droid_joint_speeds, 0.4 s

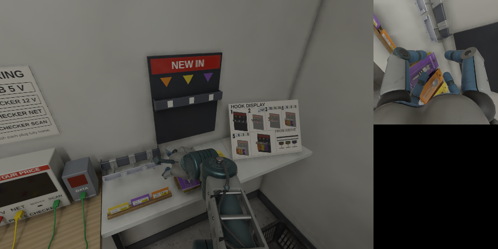R joints -35 32 -39 143 -19 27 60, 521 211 148, 70 33 -64, 63 -71 32, 63, tips 0 -41 158, 41 0 158, 0 41 158, -41 0 158. Torso joints 460. Base. Camera 30 164 607, 87 1 -50, 1 -100 0

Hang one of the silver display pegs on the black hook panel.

[-0.61, 0.44, 0.32, 0.13, 0.17, -0.75, 1.19, 0.60, 0.000, 0.000, 0.000, 0.000, 0.000, 0.000, 0.000, 0.000, 0.000, 0.000, 0.000, 0.000, 0.001, 0.000, 0.000, 0.000]
